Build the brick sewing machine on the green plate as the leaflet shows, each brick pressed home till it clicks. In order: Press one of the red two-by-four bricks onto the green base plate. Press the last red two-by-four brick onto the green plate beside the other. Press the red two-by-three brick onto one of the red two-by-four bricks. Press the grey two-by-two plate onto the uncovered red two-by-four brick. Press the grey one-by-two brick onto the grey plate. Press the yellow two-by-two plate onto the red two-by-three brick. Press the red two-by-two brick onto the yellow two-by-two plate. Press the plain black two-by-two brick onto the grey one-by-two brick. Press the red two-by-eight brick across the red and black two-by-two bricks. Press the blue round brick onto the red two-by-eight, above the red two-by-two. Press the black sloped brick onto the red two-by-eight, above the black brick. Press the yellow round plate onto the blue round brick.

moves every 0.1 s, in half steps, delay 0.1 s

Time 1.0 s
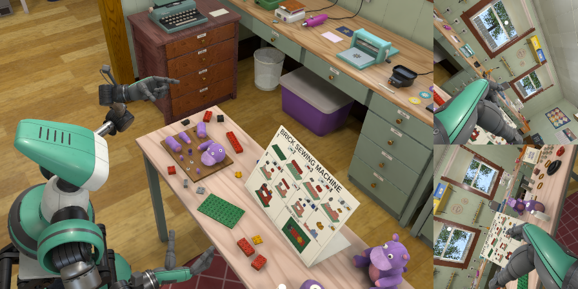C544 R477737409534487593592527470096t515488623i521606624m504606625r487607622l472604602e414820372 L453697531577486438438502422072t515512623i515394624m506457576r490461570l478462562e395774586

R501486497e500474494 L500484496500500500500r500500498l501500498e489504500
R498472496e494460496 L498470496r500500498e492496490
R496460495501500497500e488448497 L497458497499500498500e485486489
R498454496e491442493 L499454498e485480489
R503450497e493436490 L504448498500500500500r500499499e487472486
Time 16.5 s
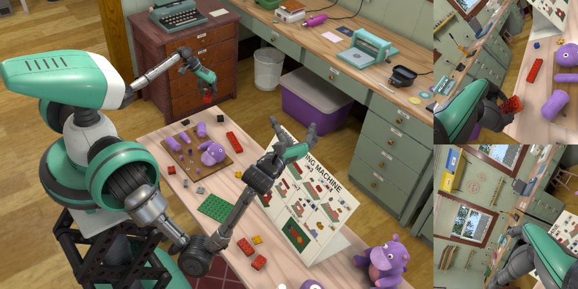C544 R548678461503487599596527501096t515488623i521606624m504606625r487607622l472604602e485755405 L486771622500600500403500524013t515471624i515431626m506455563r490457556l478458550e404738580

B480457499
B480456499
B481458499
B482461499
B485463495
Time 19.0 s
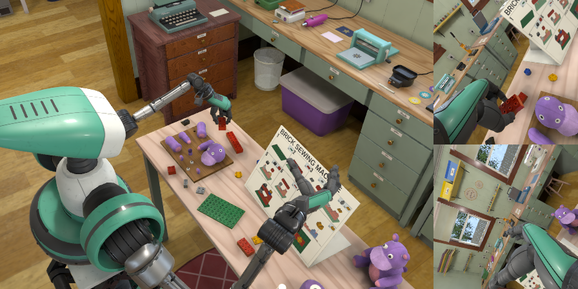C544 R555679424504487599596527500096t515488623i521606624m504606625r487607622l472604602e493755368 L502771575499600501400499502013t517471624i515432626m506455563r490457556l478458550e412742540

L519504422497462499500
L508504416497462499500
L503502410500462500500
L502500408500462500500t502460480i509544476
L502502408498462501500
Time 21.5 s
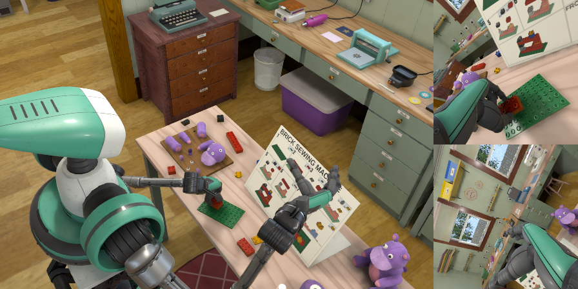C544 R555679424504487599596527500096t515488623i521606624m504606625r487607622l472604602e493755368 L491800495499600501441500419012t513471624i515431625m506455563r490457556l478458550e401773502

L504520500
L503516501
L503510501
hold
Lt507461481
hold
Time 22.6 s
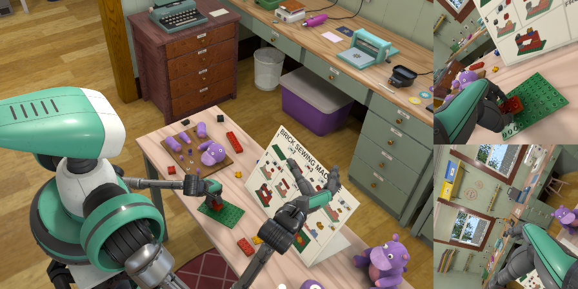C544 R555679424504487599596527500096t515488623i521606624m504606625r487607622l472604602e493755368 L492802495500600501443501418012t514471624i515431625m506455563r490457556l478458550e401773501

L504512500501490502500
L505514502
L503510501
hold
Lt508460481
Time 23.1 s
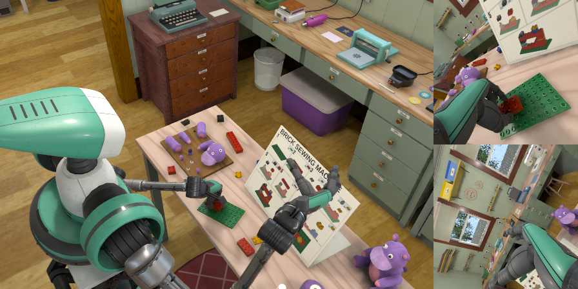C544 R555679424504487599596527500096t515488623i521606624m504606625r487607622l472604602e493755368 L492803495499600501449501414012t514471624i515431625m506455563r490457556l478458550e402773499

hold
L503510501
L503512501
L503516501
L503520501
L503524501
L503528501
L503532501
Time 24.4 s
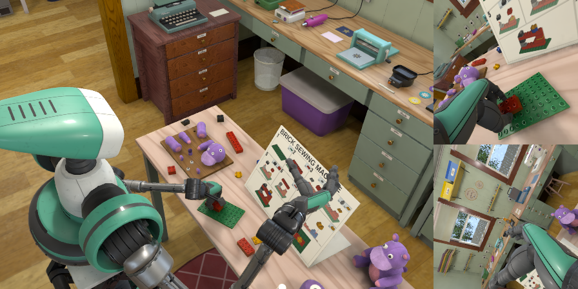C544 R554678424504487599596527500096t515488623i521606624m504606625r487607622l472604602e492755368 L492805494501600502449502414012t512469623i514430625m506455563r490457556l478458550e402773499

hold
hold
L506506504498500501500
hold
hold
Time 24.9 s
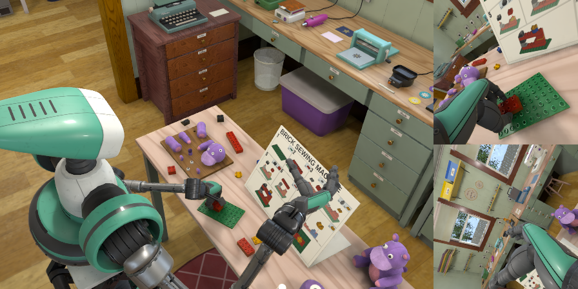C544 R555679424504487599596527500096t515488623i521606624m504606625r487607622l472604602e492755368 L492804494501600501449502414012t513469623i515430625m506455563r490457556l478458550e402773498

hold
hold
hold
L503504501500500500500
hold
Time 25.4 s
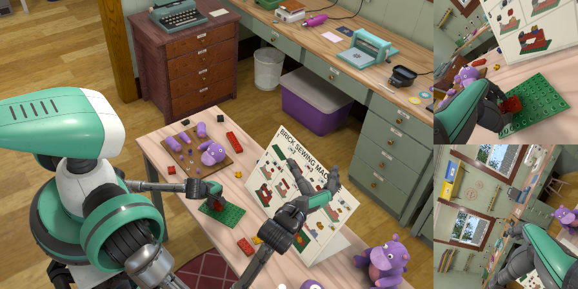C544 R555678424504487599596527500096t515488623i521606624m504606625r487607622l472604602e493755368 L493804494501600501449502414012t513469623i515430625m506455563r490457556l478458550e402773498

hold
hold
Lt504475490i504530490
Lt501496499i501505499
Lt500501500i501499500
Lt500501500i501498500
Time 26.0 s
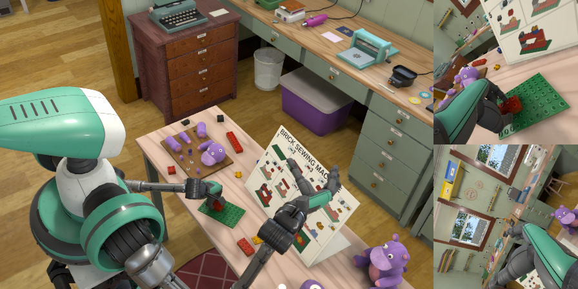C544 R555679424504487599596527500096t515488623i521606624m504606625r487607622l472604602e493755368 L493804494502600501449502414014t513471623i514429625m506455563r490457556l478458550e402773498

Lt500501500i500498500
Lt500501500i500498500
Lt501510500i500493500m500501503r500501502l500501502
Lt501511500m500501506r500503504l500501503
Lt502508501i500497500m500500506r500502506l501502506
Li500502500m500500506r500501504l501501503
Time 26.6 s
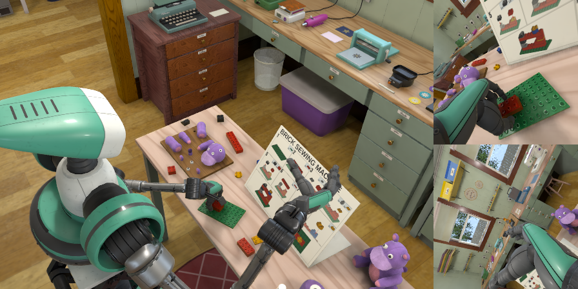C544 R555679424504487599596527500096t515488623i521606624m504606625r487607622l472604602e493755368 L492804494501600501449502414026t513480624i515422625m506456566r490459558l478459552e401773498

L503506501m500500506
L501516502500500504500r500500502l500500502
L499518503
L499508503500500504500r500500502
L501496502r500500502l500500502
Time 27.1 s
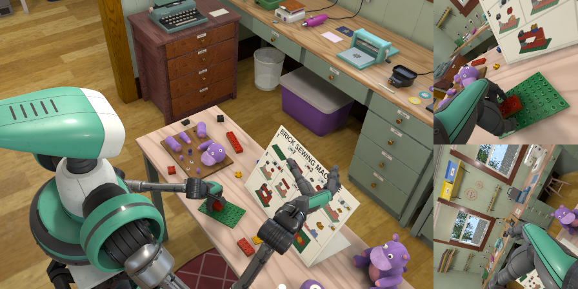C544 R555678424504487599596527500096t515488623i521606624m504606625r487607622l472604602e493755368 L492805494500600501449500414028t515483624i515423625m506456574r490460563l478460557e402773498

L504480500r500500502
L510468493499504498500
L519464477498508494500r500500501
L530470457493514490500l501501501
L543482436488520488500
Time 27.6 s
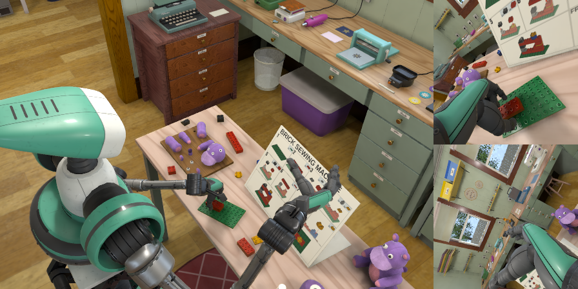C544 R555679424504487599596527500096t515488623i521606624m504606625r487607622l472604602e493755368 L493799493500600500448500415028t515483625i515423625m506456574r490460566l478460559e404773498

L551490424485524485500
L555492418484524483500e505502481
L554492417484524483500e508500484
L556492416482526484500e514494498
L555494418482526484500e519490509
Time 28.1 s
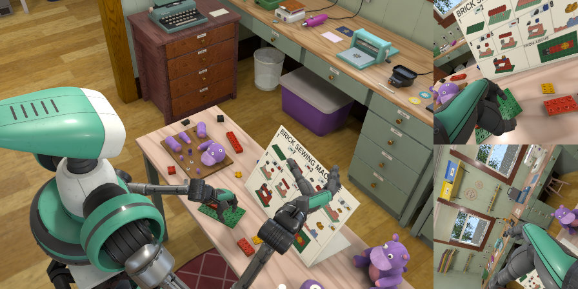C544 R555679424504487599596527500096t515488623i521606624m504606625r487607622l472604602e493755368 L506794471513598485431498428028t515483625i515423625m506456574r490460566l479461560e409772493

L551496426483524485500e525488518
L543502436485520489500e522488521
L533516454486514493500e513490516
L522522471491510495500e499498507
L512518486
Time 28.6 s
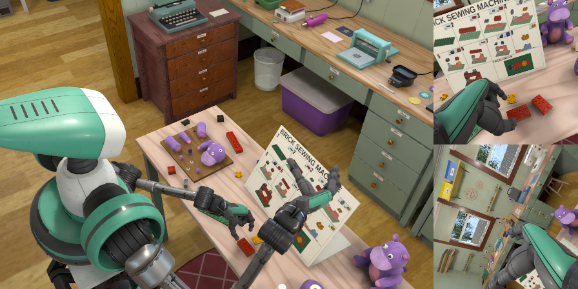C544 R555679424504487599596527500096t515488623i521606624m504606625r487607622l472604602e493755368 L518793452519593469418498443028t515483625i515423625m506456574r490460566l479461560e418767497

hold
hold
hold
hold
L504518500499500498500
L504532498500502496500
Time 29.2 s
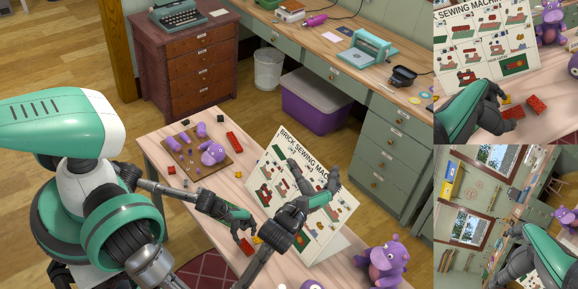C544 R555679424504487599596527500096t515488623i521606624m504606625r487607622l472604602e493755368 L519794451520592467417498445028t515483625i515423625m506456574r490460566l479461560e419767497

L503544497
L504548498
L504544498
L502534499
hold
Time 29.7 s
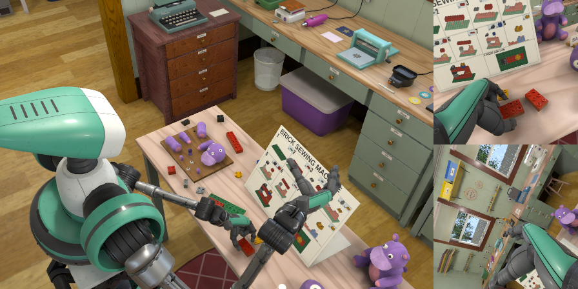C544 R555679424504487599596527500096t515488623i521606624m504606625r487607622l472604602e493755368 L519804450521592467416500445028t515483625i515423625m506456574r490460566l479461560e416768496

L503508501
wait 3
L504504500t500497500i500503500
Lt500495500i500505500
L504502500502502499500t500495500i500505500
Lt500495500i500505500
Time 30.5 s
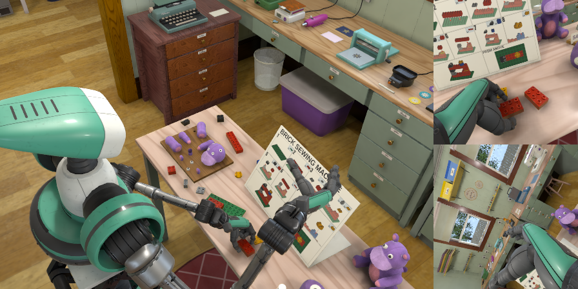C544 R555679424504487599596527500096t515488623i521606624m504606625r487607622l472604602e493755368 L519806450521592467416500445024t515480625i515426625m506456574r490460566l479461560e416768495

Lt500495500i500505500
Lt500495500i500505500
Lt500495500i500505500
Lt500491498i501509498r500500499l500500499
Lt502475491i504525491m500500497r500500497l500500498
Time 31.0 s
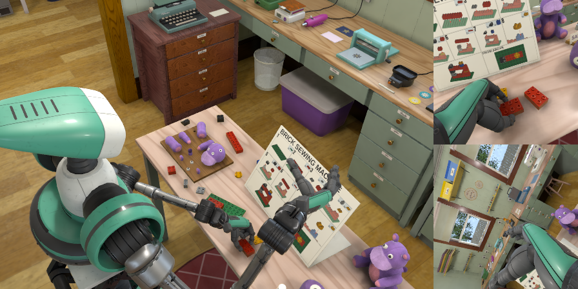C544 R555679424504487599596527500096t515488623i521606624m504606625r487607622l472604602e493755368 L519805450522592467416501446016t515475625i515432626m507456574r490460566l479461560e416768496

Lt504461482i507538481l501500497
Lt505458480i507540479m500500497r500500497
Lt505458479i507541478m500500497r500500497l501499497
Lm500500497r500500497
Lt505459480i507542478m500500497r500500497l500500498
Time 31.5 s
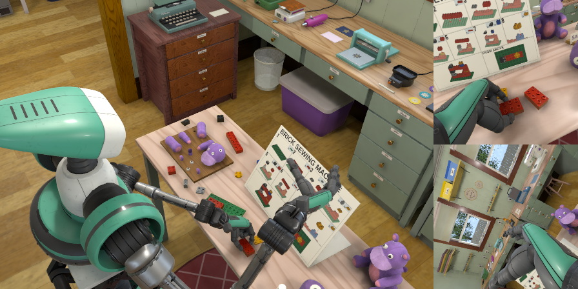C544 R555679424504487599596527500096t515488623i521606624m504606625r487607622l472604602e493755368 L519805450522592467416501446013t515472624i516432625m507456569r490460562l479461556e416768496

L504502500i507543477m500500497r500500497l500500498
L503488503
L501474508500498500500m500500497r500499498l500499498
L495464524501492502500e484504513
L487462542501484502500e477508518
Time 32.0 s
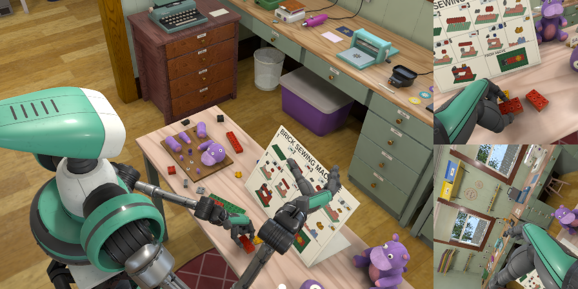C544 R555679424504487599596527500096t515488623i521606624m504606625r487607622l472604602e493755368 L519801451522592468417501445012t515471624i515432625m507456565r490459558l479460553e416768496

L478472566500476500500t506460480m500499498r499499499l500499499e462512523
L470488584500470500500e450516525
L469494591500468500500
L469496591501468502500r500499499l500499499
L473500581501470502500
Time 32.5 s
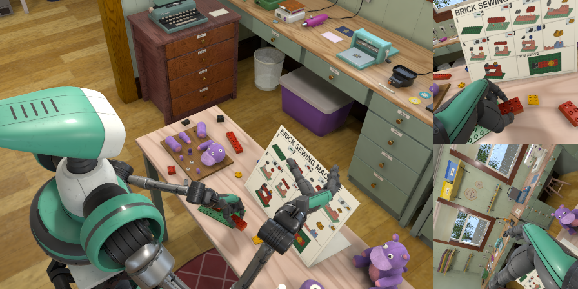C544 R555679424504487599596527500096t515488623i521606624m504606625r487607622l472604602e493755368 L512794471529592474433501426013t515471624i515432625m507455563r490458557l478459551e409770503

L479508568500474500500
L485518547500482500500
L492522532501490502500e472506510
L498518516e481504506
L502510506503498501500e484504503
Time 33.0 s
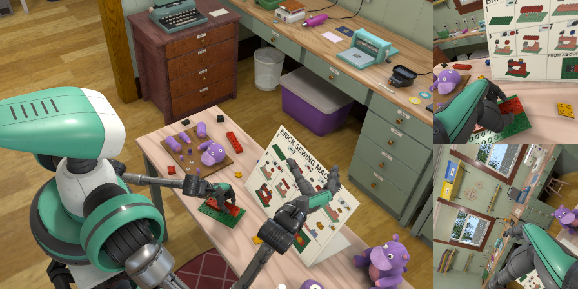C544 R555679424504487599596527500096t515488623i521606624m504606625r487607622l472604602e493755368 L506797485533592479447500415013t515471624i515432625m507455563r490458556l478458551e402771506

hold
L504504498500500500500
L503506501
L500512504
L498522510501502502500
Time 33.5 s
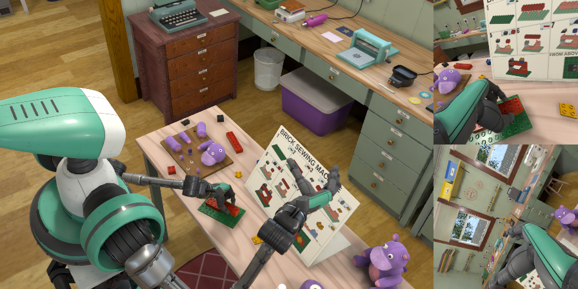C544 R555679424504487599596527500096t515488623i521606624m504606625r487607622l472604602e493755368 L506797485533592480447501415013t515471624i515432625m507455563r490458556l478458551e402771506

L497528508
L498528505
L499524503
L501520502
hold
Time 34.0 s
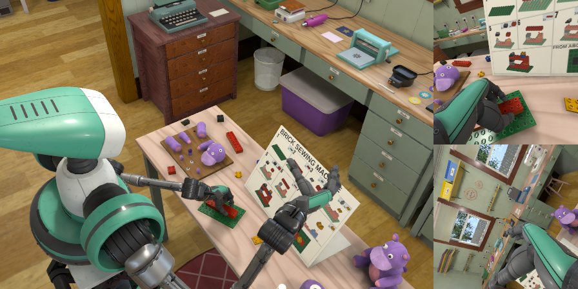C544 R555679424504487599596527500096t515488623i521606624m504606625r487607622l472604602e493755368 L505803486532592480447500415013t515471624i515432625m507455563r490458556l478458551e400772507

L503508501
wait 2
L503504503498502501500
L506502504
L506506504
L503510503
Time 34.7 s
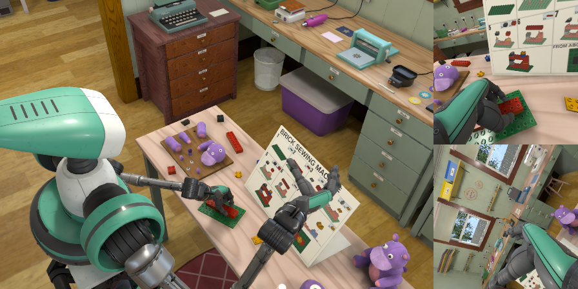C544 R555679424504487599596527500096t515488623i521606624m504606625r487607622l472604602e493755368 L505803486532592479446500416013t515471624i515432625m507455563r490458556l478458551e399772507

L503510501
hold
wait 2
L503512501
L503518501
L501520502
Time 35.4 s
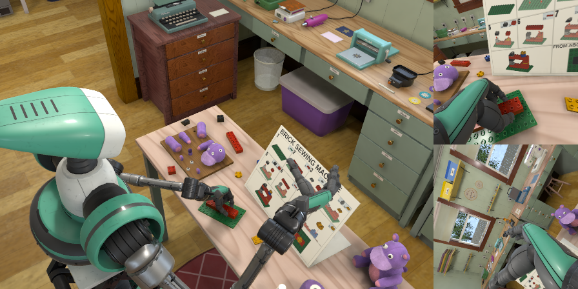C544 R555679424504487599596527500096t515488623i521606624m504606625r487607622l472604602e493755368 L505803487533592479446500416013t515471624i515432625m507455563r490458556l478458551e399772507

L501524502
L503528501
L503532501t505461481r500499500
L503534501
L503534501t504460480i507542479
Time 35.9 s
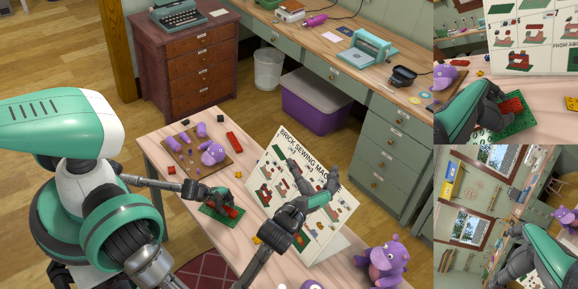C544 R554678424504487599596527500096t515488623i521606624m504606625r487607622l472604602e493755368 L505804486534592479446501416013t516471624i516432625m507455563r490458556l478458551e399772507

L503538501
L503540501
L501542502
L503540501500500506500
L503540503
